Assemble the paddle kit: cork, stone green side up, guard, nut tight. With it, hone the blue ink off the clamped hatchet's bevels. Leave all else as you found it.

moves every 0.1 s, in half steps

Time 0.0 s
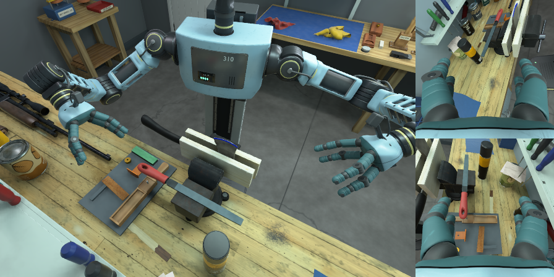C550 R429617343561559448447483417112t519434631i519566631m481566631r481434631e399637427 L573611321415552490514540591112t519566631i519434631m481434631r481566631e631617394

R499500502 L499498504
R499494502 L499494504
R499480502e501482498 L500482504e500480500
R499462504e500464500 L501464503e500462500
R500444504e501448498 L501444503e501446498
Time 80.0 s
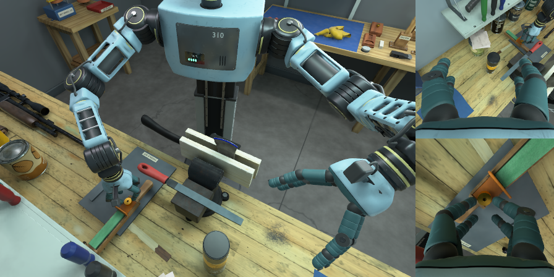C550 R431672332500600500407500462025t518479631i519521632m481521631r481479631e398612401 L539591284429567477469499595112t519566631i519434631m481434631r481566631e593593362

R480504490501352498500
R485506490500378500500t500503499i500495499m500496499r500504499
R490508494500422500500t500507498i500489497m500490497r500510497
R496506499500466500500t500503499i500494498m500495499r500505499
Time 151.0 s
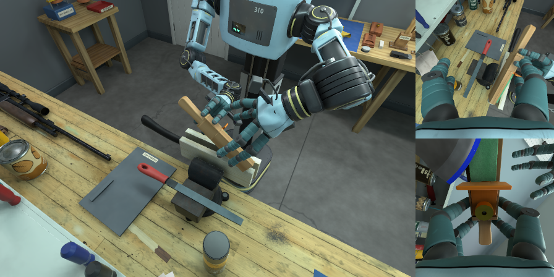C550 R498612359459474412556417499036t518473631i519525631m481518630r481482631e482633475 L513592331426567512515499599112t519566631i519434631m481434631r481566631e596592377

R422444566
R442456552
R497492514
R549530474
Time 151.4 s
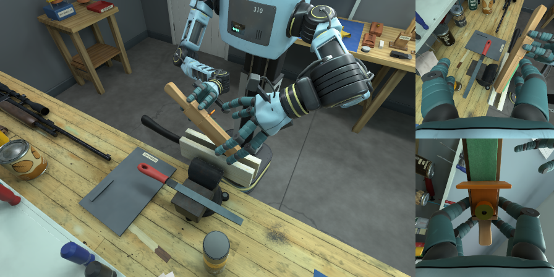C550 R489606366459475412555417499036t518473631i519525631m481518630r481482631e475635480 L512591332427567511515499599112t519566631i519434631m481434631r481566631e596592377

R582552451
R564538465
R511502504e491496501
R456466540
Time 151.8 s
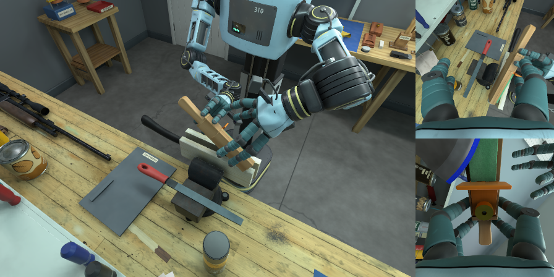C550 R498612360459474412555417499036t518473631i519525631m481518630r481482631e483634475 L513592331426567512515499599112t519566631i519434631m481434631r481566631e596592377

R423444564
hold
R497494514
R549530474
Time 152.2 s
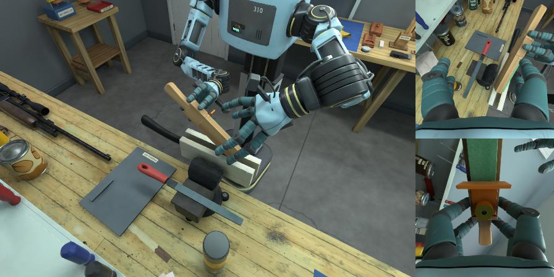C550 R489606366459475412555417499036t518473631i519525631m481518630r481482631e475635480 L512591332427567511515499599112t519566631i519434631m481434631r481566631e596592377

R582552451i499455471m499460473r499540475
R564538465
R509502504
R455466542e446504532
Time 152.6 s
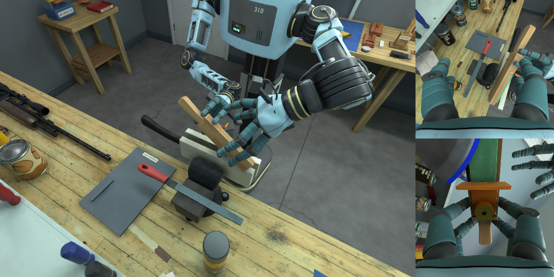C550 R498612359459475412555417498036t518473631i519525631m481518630r481482631e483634475 L513592331426567512515499599112t519566631i519434631m481434631r481566631e596592377

R422444566
R442458552
R497494514
R549530474
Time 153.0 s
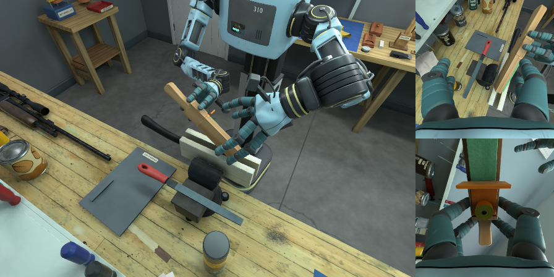C550 R489606366459475412555417499036t518473631i519525631m481518630r481482631e475635480 L512591332427567511515499599112t519566631i519434631m481434631r481566631e596592377

R582552451
R564538465504494500500i499456472m499460474r499540475
R511502504i499456472m499460474r499540475
R456466540503494499500i499456472m499460474r499540475
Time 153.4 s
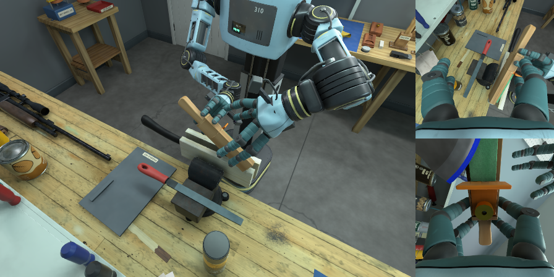C550 R498612360460475412556417498036t518473631i519525631m481518630r481482631e483634475 L513592331426567512515499599112t519566631i519434631m481434631r481566631e596592377

R423444564501498498500i499456472m499460474r499540475e428504546
R440456547498502499500t501530487i499455471m499460473r499540475e451500526
R492492503494506500500i499455471m499460473r499540475e505492487
R530518473494506500500i499455471m499460474r499540475
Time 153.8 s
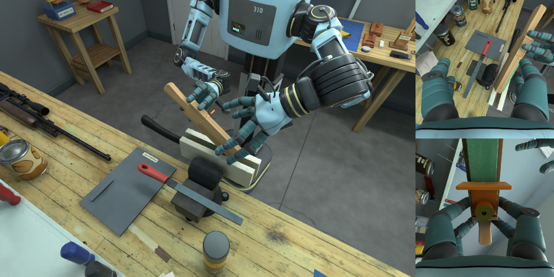C550 R488606366458474413555417498036t519473631i519525631m481518630r481482631e476635480 L512591332427567511515500599112t519566631i519434631m481434631r481566631e596592377

R538520470496504500500i499455472m499460474r499540475
Ri499456471m499460473r499541474
Ri499456472m499460474r499541474
hold
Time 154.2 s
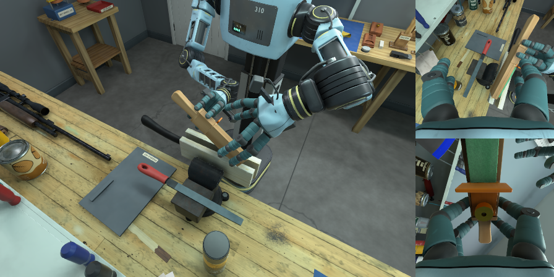C550 R494608361456472415556417499035t519473630i519525630m481517630r481482631e481634476 L513592331426567512515499599112t519566631i519434631m481434631r481566631e596592377

hold
hold
hold
hold
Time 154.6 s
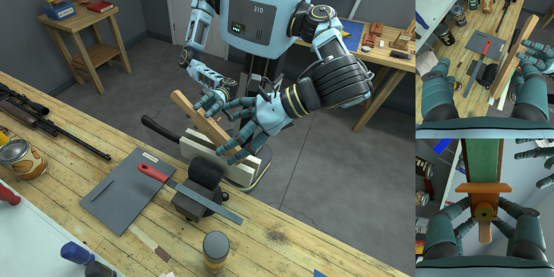C550 R493608362456472415556417499035t519473630i519525630m481517630r481482631e481634476 L513591332427567511515499599112t519566631i519434631m481434631r481566631e596592377

R501498503
hold
hold
hold
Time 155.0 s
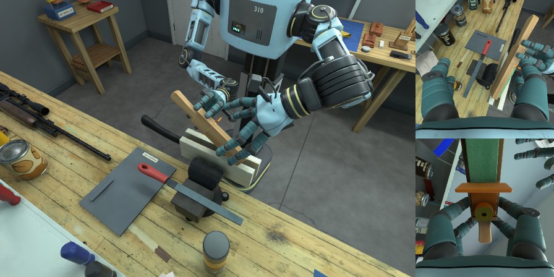C550 R493609362456472415556417499035t519473630i519525630m481517630r481482631e481634476 L513591332427567511515499599112t519566631i519434631m481434631r481566631e596592377

hold
R532518491505494498500
R552530484512488496500
R528514500
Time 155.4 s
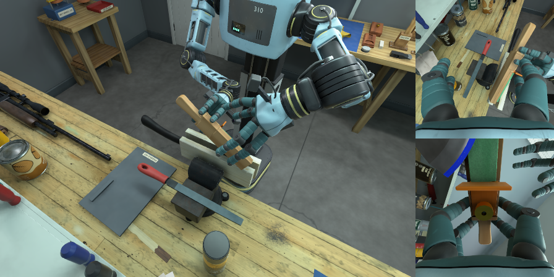C550 R498612359459476412555417497036t519473631i519525630m481517630r481482631e483633475 L513591332427567511515499599112t519566631i519434631m481434631r481566631e596592377

R479480530
R441452556503494499500
R429444564
R469474535e464500520
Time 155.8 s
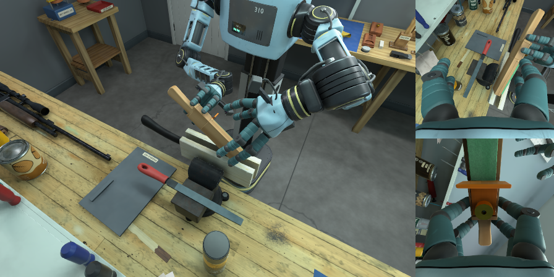C550 R490606366460477412555416497036t519473631i519525631m481517630r481482631e477635480 L513592332427567511515499599112t519566631i519434631m481434631r481566631e596592377

R523512496
R567542462
R581552453
R540522481
